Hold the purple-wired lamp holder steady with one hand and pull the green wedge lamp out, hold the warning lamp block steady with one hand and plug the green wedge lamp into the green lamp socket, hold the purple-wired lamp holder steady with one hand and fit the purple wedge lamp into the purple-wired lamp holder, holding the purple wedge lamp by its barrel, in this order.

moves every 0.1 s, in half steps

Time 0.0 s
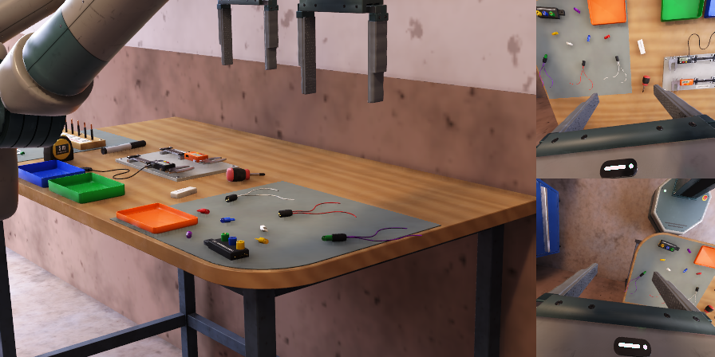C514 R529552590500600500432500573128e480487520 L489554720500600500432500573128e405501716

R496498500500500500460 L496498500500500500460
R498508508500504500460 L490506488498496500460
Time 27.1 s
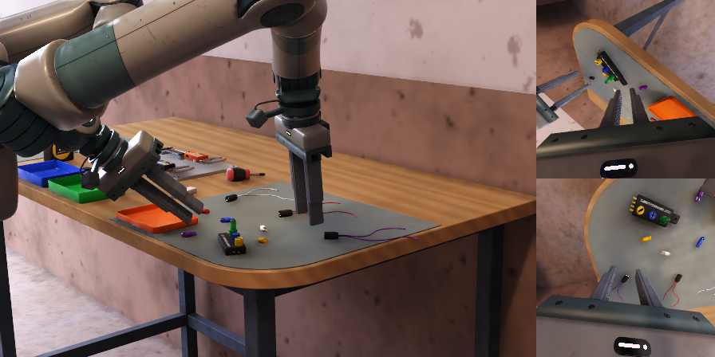C514 R518610626507599513467490594046e502505542 L466610636572565524431562537020e426520690

R552510527482568514500 L478510514584564517500e512518482
R546516525484562512500 L478512512582560517500e512518482
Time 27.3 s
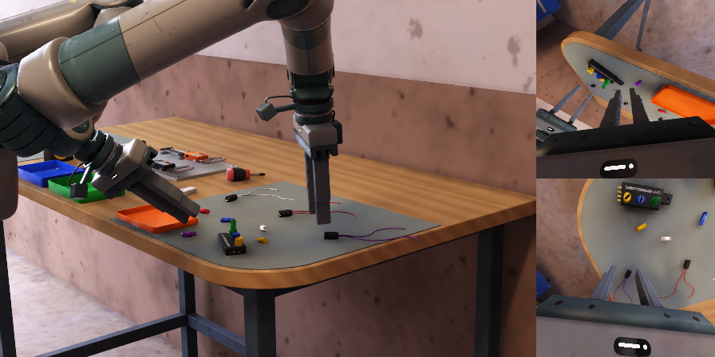C514 R522610628505599509481492598046e504503550 L465611637573564526435552555020e427521689

R540520523486552510500 L480514512578558517500e510526484
R530522518492536508500 L482512510568548515500e510538494
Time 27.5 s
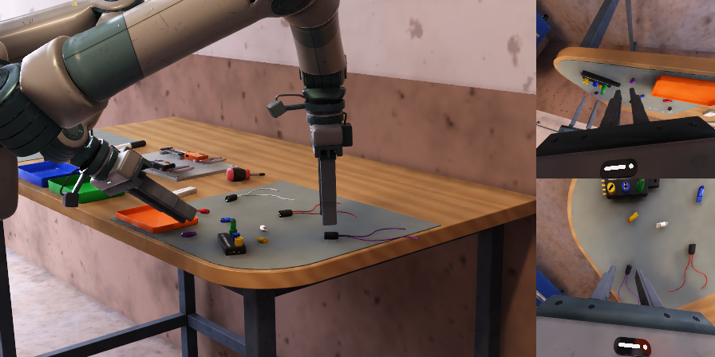C514 R526612630502600502501498600046e505503557 L463612638574561528447529579020e428523687

R520520512496520504500 L484510508558540513500e510532498
R510514508 L488508508542528511500e506526500
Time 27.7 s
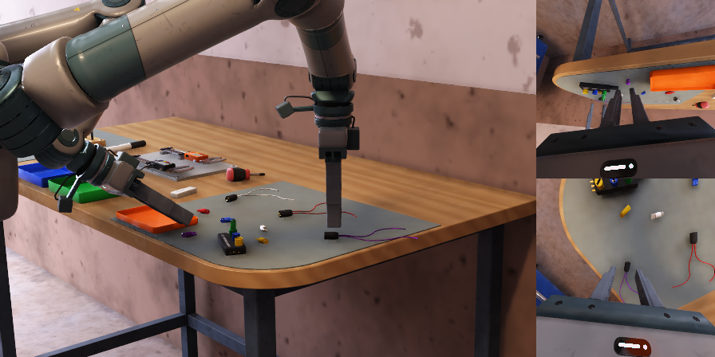C514 R528614631500600500508500600046e506504561 L462613639575559528454516587020e429526687

L488508506530518506500e506520498
L490506504516510504500e502514502
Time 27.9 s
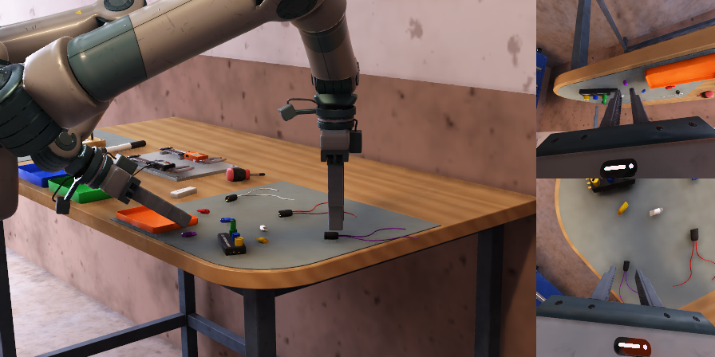C514 R529615632500600500510500599046e506504562 L461614640576558530462503592020e429527687

Le500510502
R498498500
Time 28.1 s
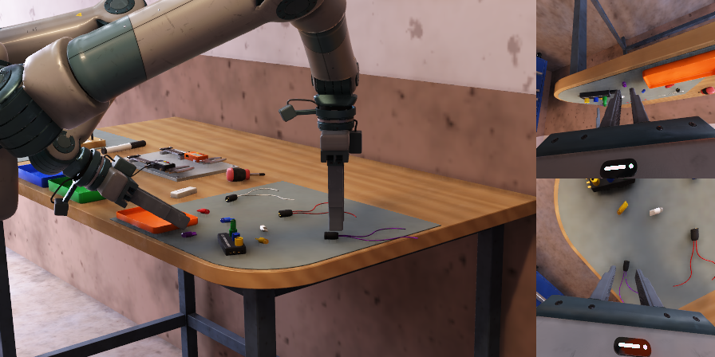C514 R529615632500600500510500599046e506505562 L461615640576558530464500593020e429528687

hold
hold
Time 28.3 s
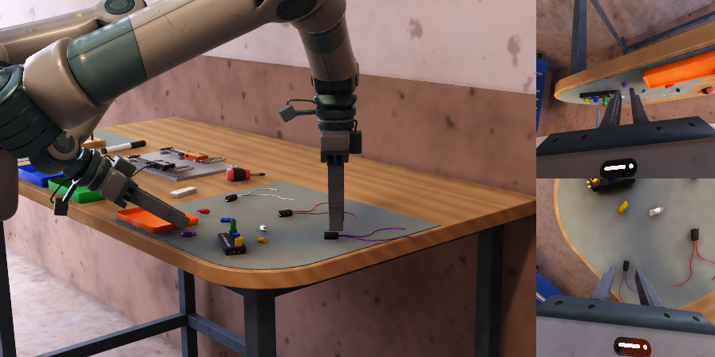C514 R529615632500600500510500599046e506505562 L461615640576558530464500593020e429528687

hold
R498504500500500500475 L502502502500500498494
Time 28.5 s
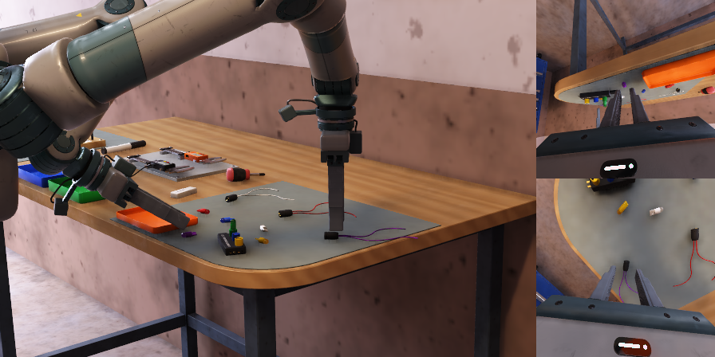C514 R529615632500600500510500599046e506505562 L461615640576558530464500593018e429528687

R498512500 L504508502
R498522500498500500500 L508516502
